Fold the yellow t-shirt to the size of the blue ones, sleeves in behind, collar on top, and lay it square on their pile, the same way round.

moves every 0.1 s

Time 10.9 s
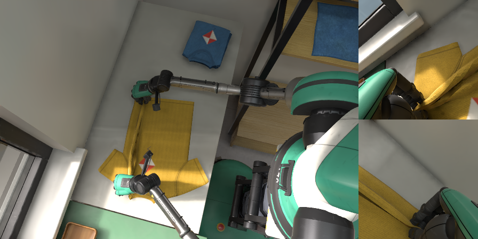C571 R458799375500600500401500513000t515535625i522550626m503550625r488547622l472549609e563734356 L446799290500600500599500487002t515466625i521448626m504449626r488453622l473451609e524734221

Rt507547472i496473485m502487493 Lt506456476i498522488m501511493
L500504499t507452471i497525486m501513492
Lt507453472
Rt507547472 Lm503513493
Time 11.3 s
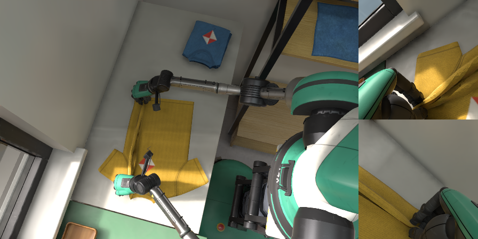C571 R458799375499600500401500513000t515536625i522550626m502549624r488547622l472549609e563734356 L446799290500600500599500487000t515463625i521448626m507448626r488453622l473451609e524734221

hold
hold
L500505499i497526486m503514492
R500505501
L500504499
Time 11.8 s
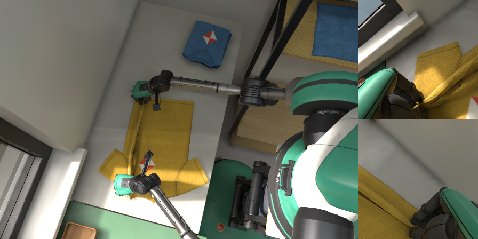C571 R458799375499600500401499513000t515536625i522550626m502549624r488547622l472549609e563734356 L446799290500600500599501487000t515463624i521448626m503449625r488453622l473451609e524734221

R500504501
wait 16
R501505501
hold
R501504501
hold
hold
R500499501 L499498499
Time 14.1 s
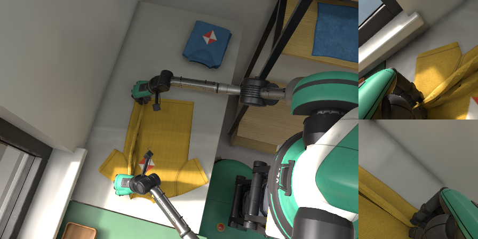C571 R458799375499600500401499513000t515536625i522550626m502549624r488547622l472549609e563735356 L446799290500600500599500487000t515463624i521448626m503449625r488453622l473451609e524734221

R500492501 L498492499
R499486501i496472485 L497486500
R499482501 L497481500i497527486
R499480500 L497479499
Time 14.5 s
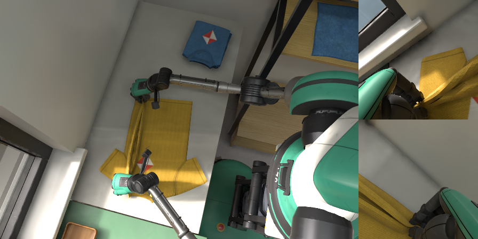C571 R457794375500600500401500513000t516537625i522551626m502548624r488547622l472549609e564735357 L445794290500600500599500487000t515463624i521447626m503449625r488453622l473451609e523734220

R499478500 L497478499
R498477500 L496477500
R497477500500501500500 L495477500500501500500
R496477500 L495477500
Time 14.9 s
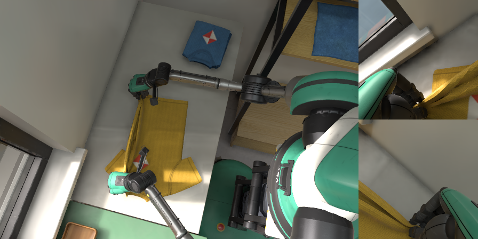C571 R457784375500600500401500513000t516537625i522551626m502548624r488547622l472549609e564734359 L444784289500600500599500487000t515463624i521448626m503449625r488453622l473451609e522732218

R497477500500501500500 L495477500500501500500
R497477500 L495477500
R497478500500501500500 L494478500500501499500
R497479500 L494480499500502499500
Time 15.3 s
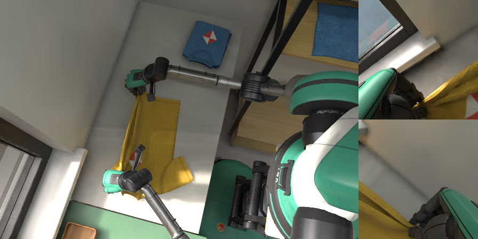C571 R455774375499600500401499515000t516537625i522551626m502548624r488547622l472549609e563733360 L441774289500600500599500485000t515463624i521448626m503449625r488453622l473451609e519730218

R497481500500501499500 L495482499e492492498
R497484500 L495484500
R497486499500501500500 L496487500500501500500
L498492500
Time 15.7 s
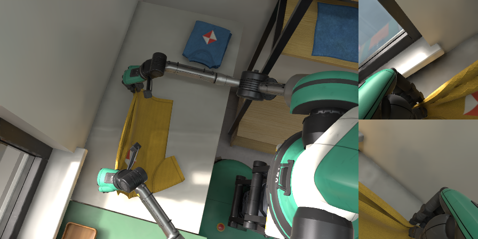C571 R454767375500600500401500516000t516537624i522551626m502548624r488547622l472549609e561731361 L439767289500600500599500484000t515463624i521448626m503449625r488453622l473451609e516727218

R500497500
hold
hold
hold
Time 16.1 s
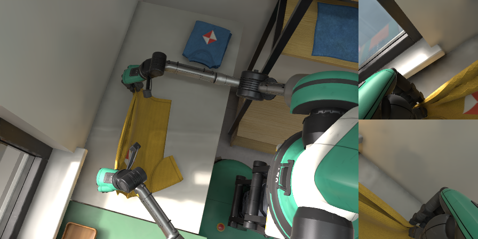C571 R454767375500600500401500517000t516537624i522551626m502548624r488547622l472549609e561731361 L439766289500600500599500483000t515463624i521448626m503449625r488453622l473451609e516727218

hold
hold
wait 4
R499493500 L498493500
R497486500 L495486500
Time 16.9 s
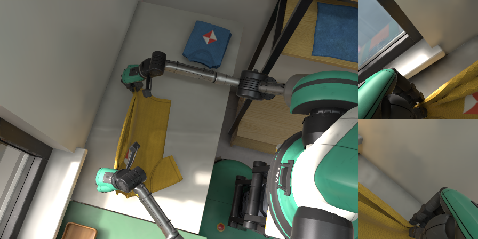C571 R453765375500600500401500517000t516537625i522551626m502548624r488547622l472549609e561731361 L439765290500600500599500483000t515463624i521448626m503449625r488453622l473451609e516727218

R496481500500501500500 L493481500500501500500
R496480500 L492479500
R495477500500501500500 L491477500500501500500
R495475500 L491475500500502500500
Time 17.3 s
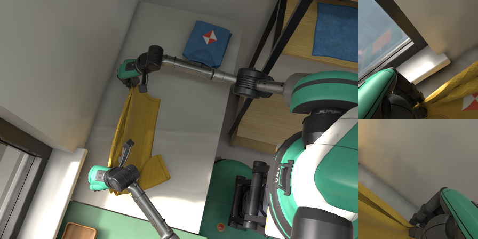C571 R451755375500600500402500518000t516537624i522551626m502548624r488547622l472549609e558728362 L435755290500600500598500482000t515463624i521448626m503449625r488453622l473451609e513723219

R495474500500501500500 L491474500
R494473500500502500500 L490473501500501500500
R494472500 L490472501500501500500
R494472501500501500500 L490471501500502500500
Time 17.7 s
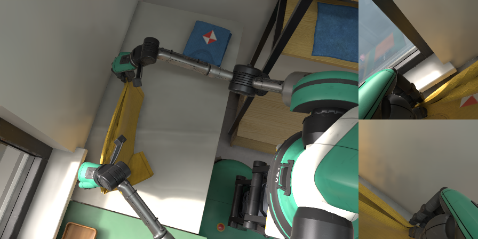C571 R449744375500600500402500520000t516537624i522551626m502548624r488547622l472549609e553724362 L431744290500600500598500480000t515463624i521448626m503449625r488453622l473451609e509718222

R494472501500502500500 L490471500
R494471500 L489471500500501500500
R494472500500501499500 L489472500500502500500
R494472500500501500500 L490473501
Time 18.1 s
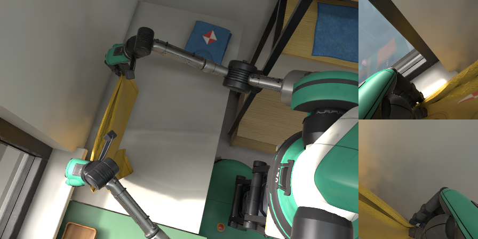C571 R446731375500600500403500523000t515537624i522551626m502548624r488547622l472549609e548718363 L426731290501600500597499477000t515463624i521447626m503449625r488453622l473451609e505712225

R495473500500501500500 L491473501500501500500
R495475500500502500500 L491474500500501500500
R495477500 L491477500500501501500
R496478500500501500500 L492479500500501501500
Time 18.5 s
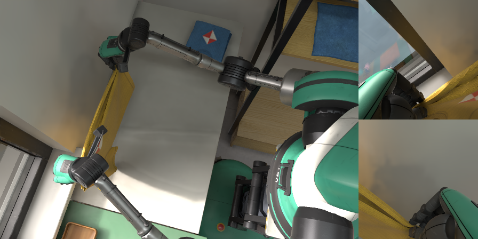C571 R444721375500600500403500525000t515537624i522551626m502548624r488547622l472549609e543712363 L422721291500600500597500476000t515463624i521447626m503449625r488453622l473451609e501705228

R497481500 L494481500500501500500
R497484500 L495483500500501500500
R498490500 L497490500
hold
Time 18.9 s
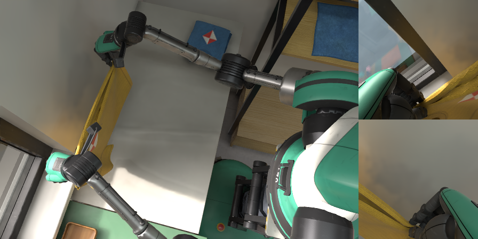C571 R443715375500600500403500525000t515537624i522551626m502548624r488547622l472549609e540708363 L420715291500600500597500475000t515463624i521447626m503449625r488453622l473451609e500700230

hold
hold
hold
hold
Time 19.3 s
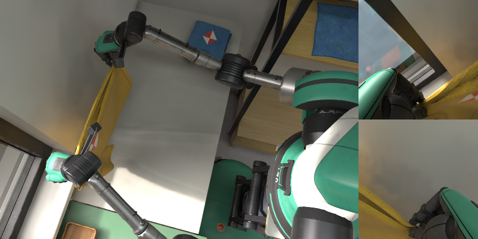C571 R443715375500600500403500525000t515537624i522551626m502548624r488547622l472549609e540708363 L420715291500600500597500475000t515463624i521447626m503449625r488453622l473451609e500700230

hold
hold
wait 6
R499499501 L499499500
R494498502500501502500 L494498501501500502500
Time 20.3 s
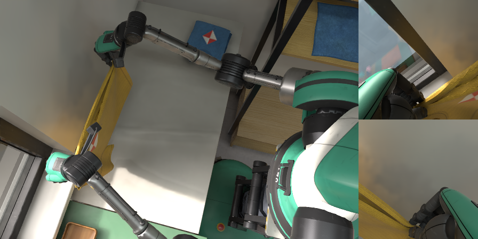C571 R443715376500600500403500525000t515537624i522551626m502548624r488547622l472549609e540708363 L420715291500600500597500475000t515463624i521447626m503449625r488453622l473451609e500700230

R489497503500501504500 L488497503501500503500
R486498504501500504500 L486497504501500504500
R486498504502500504500 L486498504501500504500
R488498503501500504500 L487499503501500505500
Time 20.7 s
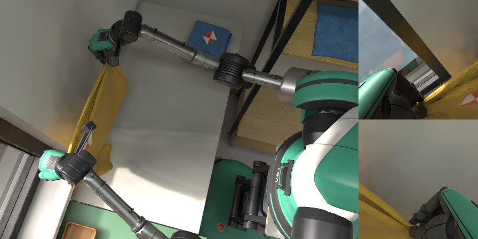C571 R437714377495600502404494526000t515537624i522551626m502548624r488547622l472549609e538705362 L414714293495600501597505475000t515463624i521447626m503449625r488453622l473451609e499697232

R489499503501500504500 L489498502501500505500
R490499503501500505500 L491499502501500504500
R491499502501500505500 L491499502501500504500
R491501502501500504500 L491501502501500504500
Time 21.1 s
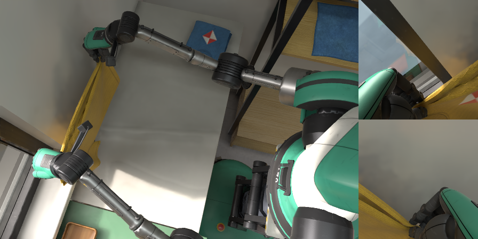C571 R432714378488599503404488525000t515537624i522551626m502548624r488547622l472549609e537704361 L409714294489599503596512475000t515463624i521447626m503449625r488453622l473451609e499696233

R491502502501500503500 L490503502501500504500
R492504503501500503500 L491504502501500503500
R493505502501501504500 L493504501501500503500
R496505501501501503500 L496504501501500503500
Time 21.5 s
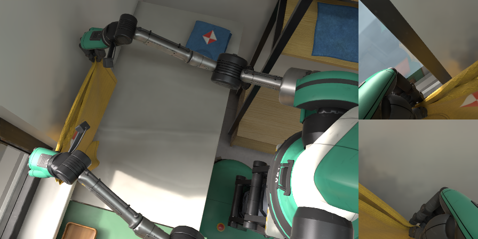C571 R428716379484599504405483525000t515537624i522551626m502548624r488547622l472549609e537704360 L405716295484599504595517475000t515462624i521447626m503449625r488453622l473451609e499696234

R500505501501500502500 L500505500501500503500
R504505500501500502500 L504506499e501508491
R507506499 L507507497500500501500
R510507498500500501500 L509507497500500501500
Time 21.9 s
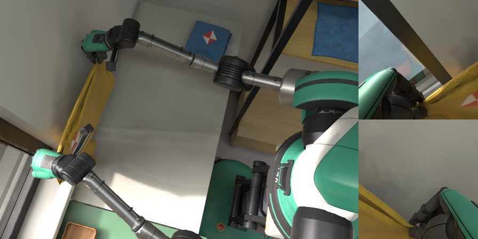C571 R429718379481598505405480525000t515537624i522551626m502548624r488547622l472549609e539708360 L406718295481598505595520475000t515462624i521447626m503449625r488453622l473451609e500700231

R511507497500500501500 L511507497
R512507497 L512507497500500501500
R513507497 L513507496
R515507497500500501500 L515507496
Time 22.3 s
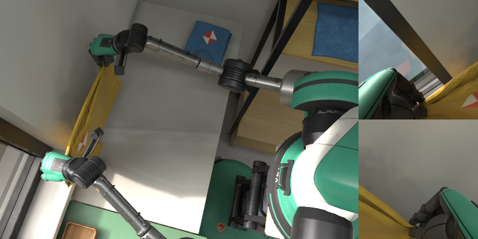C571 R434722378480598505406479525000t515537624i522551626m502548624r488547622l472549609e544714361 L411722293479598505594521475000t515462624i521447626m503449625r488453622l473451609e502706227

R516507496 L516507496500500500500
R518507496 L517507495
R518507496501500500500 L518507495500500501500
R518508496501500501500 L518508495
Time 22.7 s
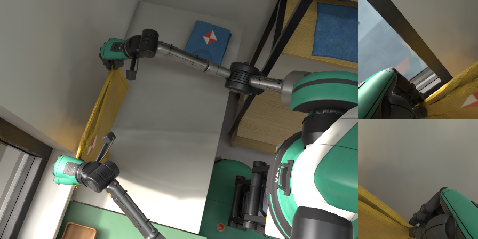C571 R441725376479597506406478525000t515537624i522551626m502548624r488547622l472549609e550721363 L418725291478597505594522475000t515462624i521447626m503449625r488453622l473451609e505712221

R518509496 L518510495
R518510496500500501500 L518510495501500501500
R518511496 L518511495
R519512495500500501500 L519512495500500501500
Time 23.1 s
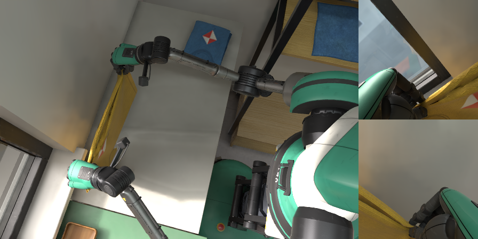C571 R449730374477597506406476525000t515537624i522551626m502548624r488547622l472549609e559728363 L426730289477597506594524475000t515462624i521447626m503449625r488453622l473451609e509718215

R519512495501500501500 L519512495500500501500
R519513495501499501500 L519512495500500501500
R519513496 L519513495500500501500e511509485
R519514496500500501500 L519514495500500501500
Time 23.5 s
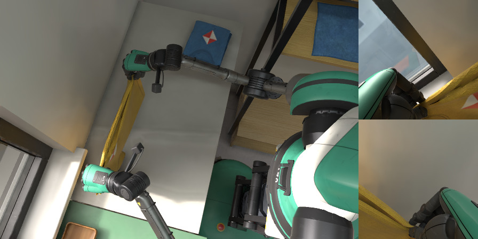C571 R457736372475597507407474524000t515537624i522551626m502548624r488547622l472549609e568733363 L434735287475596507593526475000t515462624i521447626m503449625r488453622l473451609e514723209

R518514496 L518514495500500501500
R518514495501500501500 L518514495501500501500
R518514496501500502500 L518514495501500501500
R518514496 L518514495500500502500
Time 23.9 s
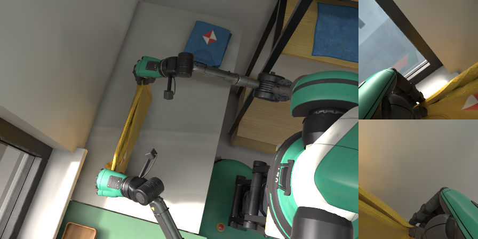C571 R465742370472596507407471525000t515537624i522551626m502548624r488547622l472549609e578738362 L442742285473596508593528476000t515462624i521447626m503449625r488453622l473451609e519728204

R518515496500500501500 L517515495500500502500
R517515496501500502500 L517515496
R517515496501500502500 L518515496500500501500
R518516495 L518516495500500502500
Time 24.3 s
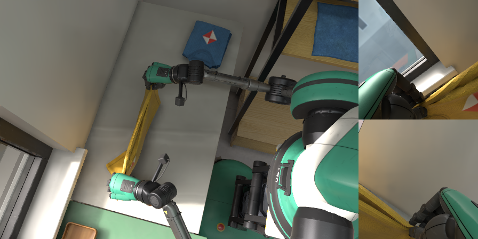C571 R472748368470595508408469524000t516537624i522551626m502548624r488547622l472549609e589741360 L450748283470595508592531476000t515462624i521447626m503449625r488453622l473451609e525731199

R518516495500500501500 L517516495501500502500
R517516496501500502500 L517516495500500502500
R516515496501500502500 L516515496500500502500e511503489
R510510498 L510509498
